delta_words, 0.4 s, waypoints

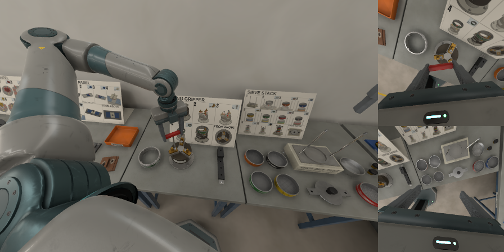R 517 208 233, 0 100 0, 87 0 -49, 128. L -76 454 375, 0 100 0, 89 0 46, 74. Base. Camera 682, 0 72 69, 100 0 0

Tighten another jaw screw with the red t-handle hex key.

R right 0 L down 7 cw 40 close 10 B500500500
